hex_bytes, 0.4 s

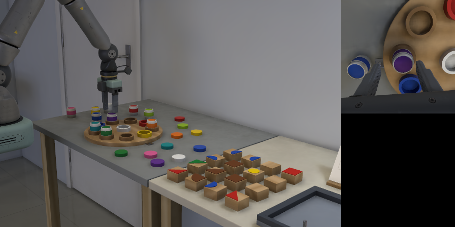R -242 446 1721, 0 100 0, 66 0 -75, 58. Camera 522, 0 26 97, 100 0 0

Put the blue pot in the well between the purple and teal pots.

77848380E80080080079F
